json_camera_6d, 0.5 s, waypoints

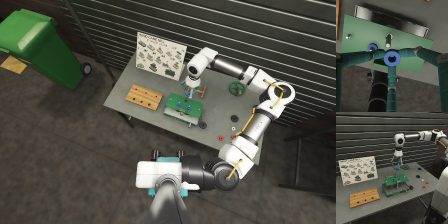R 139 -115 973, 1 36 93, 82 53 -21, 24, tips 0 -19 198, 17 9 199, -15 8 199. Base. Camera 1145, 0 -36 -93
{"arm": {"position": [0.139, -0.115, 0.973], "rotation": [0.576, -0.762, 0.295, 0.817, 0.535, -0.214], "gripper": 0.024, "thumb": [0.000, -0.019, 0.198], "index": [0.017, 0.009, 0.199], "middle": [-0.015, 0.008, 0.199]}, "base": [0.000, 0.000, 0.000]}

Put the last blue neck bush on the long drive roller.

{"arm": {"position": [0.132, -0.114, 0.977], "rotation": [0.576, -0.761, 0.297, 0.817, 0.537, -0.210], "gripper": 0.009, "thumb": [0.000, -0.008, 0.195], "index": [0.000, 0.001, 0.193], "middle": [0.002, -0.001, 0.193]}, "base": [0.000, 0.000, 0.000]}
